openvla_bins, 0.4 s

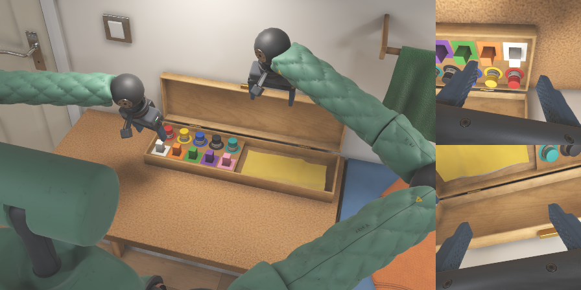R 149 -131 1367, 9 52 85, -96 -19 22, 96. L -194 -37 1443, 18 49 85, -87 -33 38, 74. Base. Camera 1882, 0 -74 -67

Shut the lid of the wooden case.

109 105 150 132 129 127 223 98 127 105 129 148 146 200 128 128 128
